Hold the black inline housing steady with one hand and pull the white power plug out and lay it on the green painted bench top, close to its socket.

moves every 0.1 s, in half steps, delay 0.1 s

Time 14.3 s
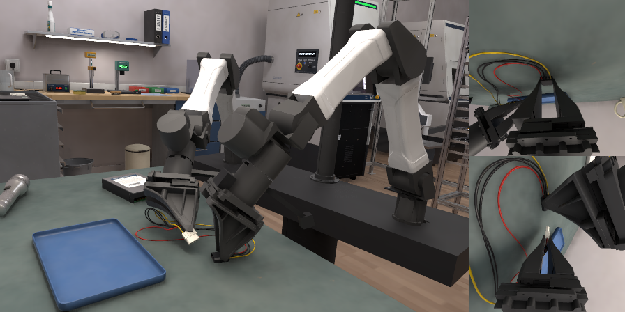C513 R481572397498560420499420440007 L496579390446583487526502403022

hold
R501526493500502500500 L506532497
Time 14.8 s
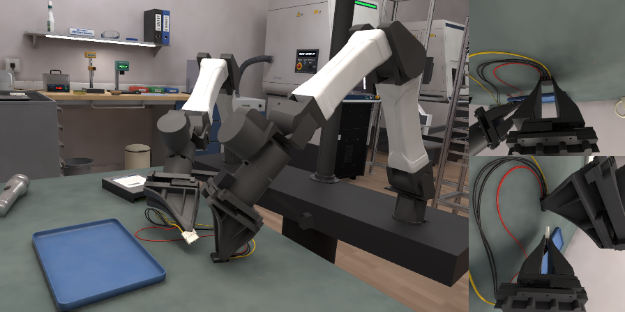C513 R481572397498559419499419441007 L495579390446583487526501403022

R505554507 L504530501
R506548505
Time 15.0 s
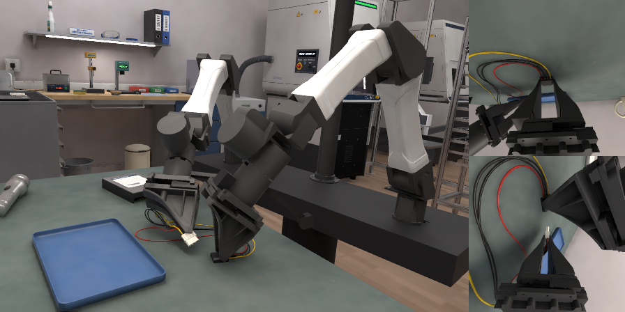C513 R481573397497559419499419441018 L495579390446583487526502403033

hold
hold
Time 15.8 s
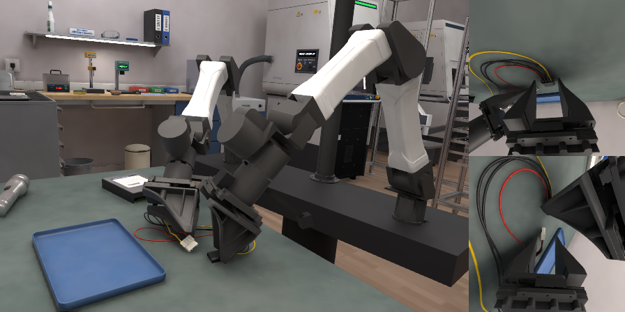C513 R481576398497559419499419441034 L495579391446583488525503403042

R545410604507500498500 L543340501496502504500
R533388591503502500500 L541336497495502509500
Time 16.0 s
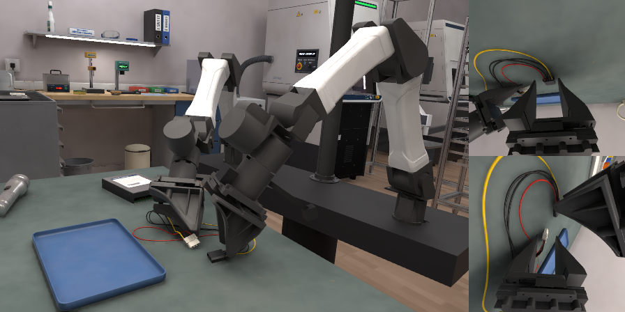C513 R484575405497560420499420440034 L498575392449585490525504403042

R521384571 L538358497495502509500
R515400557497504500500 L534394502497502506500
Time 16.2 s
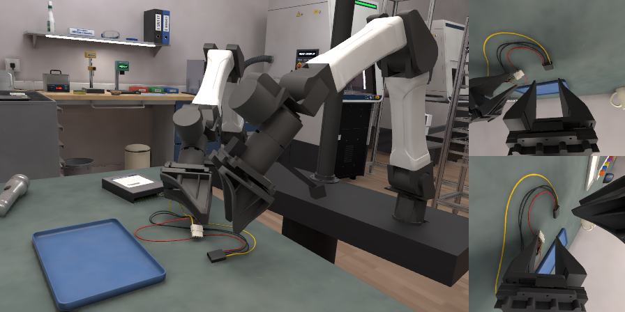C513 R487569412498561421499421439034 L500563391446583488525502403042

R512438543 L529432507
hold
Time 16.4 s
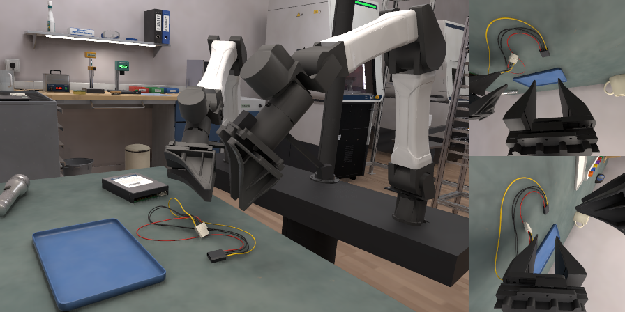C513 R487558415497558419500419442034 L502554390443581486526501403042

hold
hold
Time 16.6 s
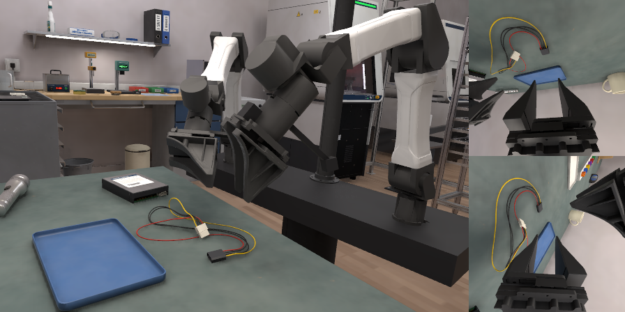C513 R488554417497557418500418443034 L503552391444582486526501403042

hold
hold
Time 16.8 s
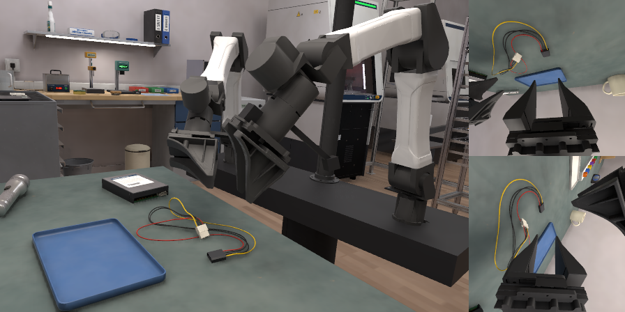C513 R488555417497558419500419442034 L504553392445583487525502403042

R505500513
hold
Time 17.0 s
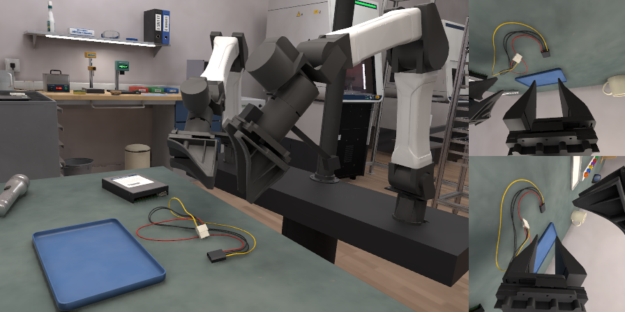C513 R488555418497558419500419442034 L504553392445583487525502403042

hold
hold
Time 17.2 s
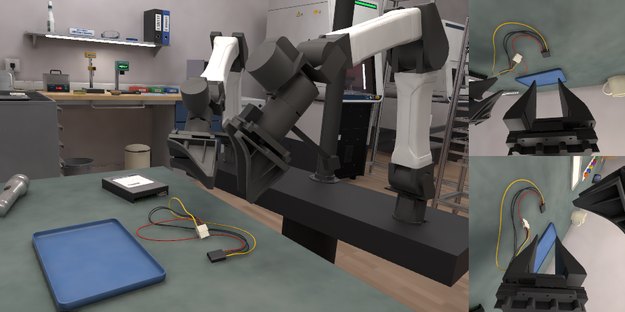C513 R488555418497559419500419441034 L504553392445583487525502403042

hold
hold
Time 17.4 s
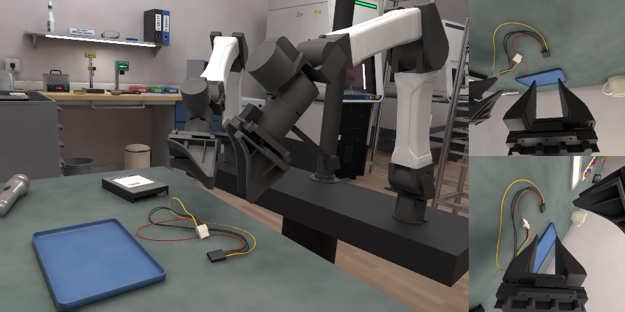C513 R488555418497559419500419441034 L504553392445583487525502403042

hold
hold
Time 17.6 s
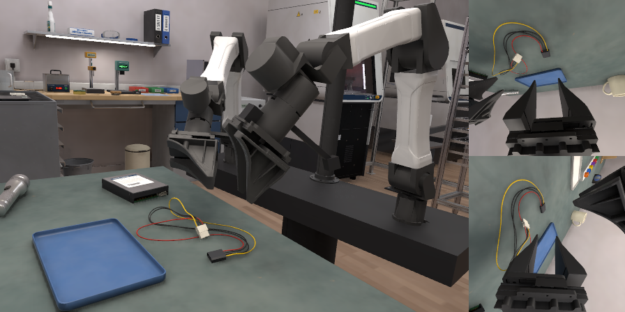C513 R488555418497559419500419441034 L504553392445583487525502403042

done
